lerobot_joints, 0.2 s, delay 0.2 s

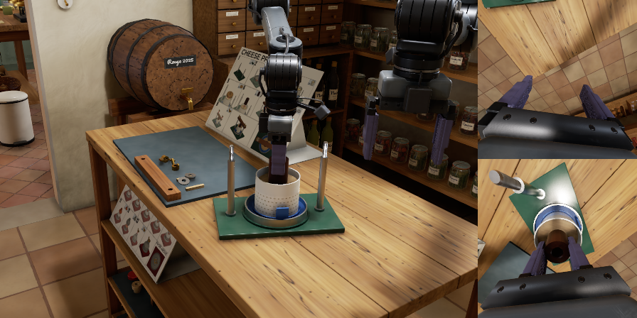R joints -5 2 -46 85 11 -81 90, 280 6 959, -1 0 -100, 82 58 -1, 42. L joints -7 -1 11 112 3 -104 20, 379 319 1111, 0 0 -100, -57 82 0, 94. Torso joints 757. Base. Camera 1065 595 1399, -68 -61 -40, -67 74 1
{"right_j1.pos": -5.1, "right_j2.pos": 2.2, "right_j3.pos": -46.0, "right_j4.pos": 85.3, "right_j5.pos": 11.1, "right_j6.pos": -80.6, "right_j7.pos": 90.0, "right_grip.pos": 45, "left_j1.pos": -7.1, "left_j2.pos": -0.8, "left_j3.pos": 11.1, "left_j4.pos": 111.5, "left_j5.pos": 3.2, "left_j6.pos": -104.4, "left_j7.pos": 20.4, "left_grip.pos": 100, "t1.pos": 757.3, "forward.pos": 0.0, "left.pos": 0.0, "turn_left.pos": 0.0}

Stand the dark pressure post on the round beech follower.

{"right_j1.pos": -5.1, "right_j2.pos": 2.1, "right_j3.pos": -46.0, "right_j4.pos": 85.0, "right_j5.pos": 11.0, "right_j6.pos": -80.2, "right_j7.pos": 89.9, "right_grip.pos": 64, "left_j1.pos": -7.1, "left_j2.pos": -0.8, "left_j3.pos": 11.1, "left_j4.pos": 111.5, "left_j5.pos": 3.2, "left_j6.pos": -104.4, "left_j7.pos": 20.3, "left_grip.pos": 100, "t1.pos": 757.1, "forward.pos": -0.2, "left.pos": -0.2, "turn_left.pos": 0.0}
